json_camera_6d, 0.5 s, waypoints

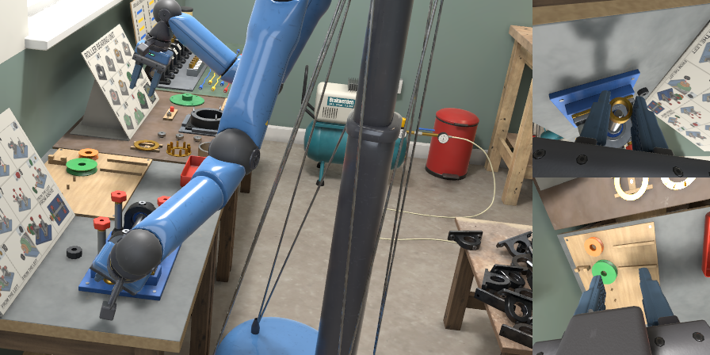R -343 -250 1954, -36 84 41, 93 38 5, 44. L -298 194 1342, -40 32 86, -81 -56 -17, 28. Base. Camera 832, 9 -91 -41
{"right": {"position": [-0.343, -0.250, 1.954], "rotation": [0.107, -0.395, 0.912, 0.925, 0.375, 0.054], "gripper": 0.044}, "left": {"position": [-0.298, 0.194, 1.342], "rotation": [-0.419, 0.767, -0.486, -0.813, -0.555, -0.174], "gripper": 0.028}, "base": [0.000, 0.000, 0.000]}

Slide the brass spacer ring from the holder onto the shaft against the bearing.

{"right": {"position": [-0.344, -0.250, 1.954], "rotation": [0.107, -0.395, 0.912, 0.925, 0.376, 0.054], "gripper": 0.044}, "left": {"position": [-0.298, 0.189, 1.353], "rotation": [-0.420, 0.767, -0.485, -0.813, -0.556, -0.175], "gripper": 0.000}, "base": [0.000, 0.000, 0.000]}
